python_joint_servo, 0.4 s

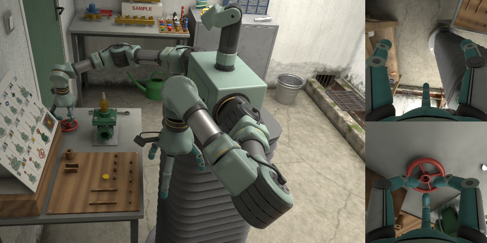R joints 74 49 -90 56 -118 88 -19, 567 -466 42, 0 0 -100, -100 0 0, 34, tips 0 -25 132, 22 12 133, -21 12 132. L joints 120 68 -82 137 -104 133 -35, 278 298 366, 0 0 -100, 50 -87 0, 142, tips 0 82 147, 71 -41 147, -71 -41 147. Torso joints 412. Base. Camera 487 890 967, -29 -77 -57, -95 29 9
right.servo_j([1.298, 0.849, -1.576, 0.975, -2.057, 1.541, -0.324])
right.gripper.move(0.034)
right.move_thumb(0.000, -0.025, 0.132)
right.move_index(0.022, 0.012, 0.133)
right.move_middle(-0.021, 0.012, 0.132)
left.servo_j([2.095, 1.193, -1.424, 2.392, -1.819, 2.326, -0.612])
left.gripper.move(0.142)
left.move_thumb(0.000, 0.082, 0.147)
left.move_index(0.071, -0.041, 0.147)
left.move_middle(-0.071, -0.041, 0.147)
torso.move(0.412)
base.move(0.000, 0.000, 0.000)

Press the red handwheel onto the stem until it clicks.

right.servo_j([1.228, 0.801, -1.558, 0.885, -2.035, 1.468, -0.339])
right.move_middle(-0.022, 0.012, 0.132)
